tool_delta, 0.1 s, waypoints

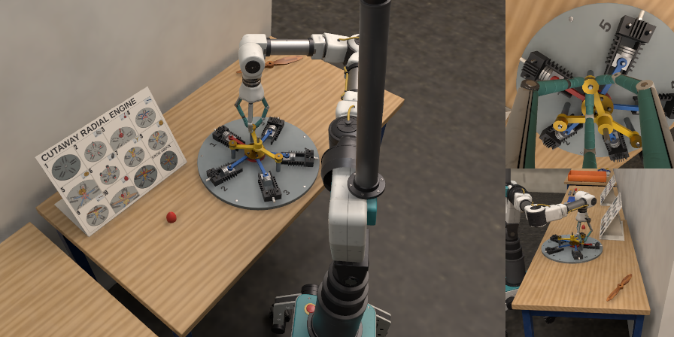R -10 1260 1284, -1 100 0, 82 1 -57, 19, tips 0 -16 198, 16 8 199, -14 8 198. Base. Camera 1346, 0 76 65, 100 1 0

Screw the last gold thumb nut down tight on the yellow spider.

R502502499500500579516t500531487i459477477m539478478 B500500500
